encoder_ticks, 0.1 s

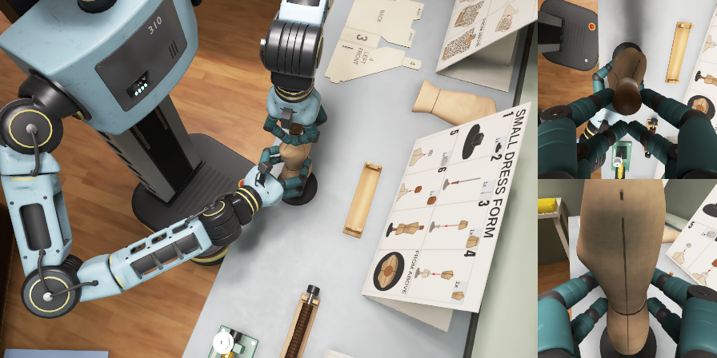R joints 42 47 -68 114 -75 26 -143, 418 45 152, 14 94 -30, 99 -15 0, 36, tips 18 -28 131, 19 25 131, -19 28 131, -19 -28 131. L joints 125 22 -104 97 -58 86 87, 423 35 304, 0 0 -100, 96 29 0, 22, tips 18 19 131, 19 -20 131, -19 -6 127, -19 7 127. Torso joints 656. Base. Camera 625 -276 961, -26 29 -92, 82 57 -6
2528,2580,1278,3347,1196,2340,423,36,18,-28,131,19,25,131,-19,28,131,-19,-28,131,3468,2295,859,3148,1384,3031,3033,22,18,19,131,19,-20,131,-19,-6,127,-19,7,127,656,0,0,2048

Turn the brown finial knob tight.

2529,2579,1279,3346,1197,2341,423,21,19,-17,128,19,8,125,-19,12,127,-19,-11,126,3435,2311,908,3174,1355,3058,2693,7,18,8,127,19,-3,125,-19,-2,125,-19,4,125,656,0,0,2048
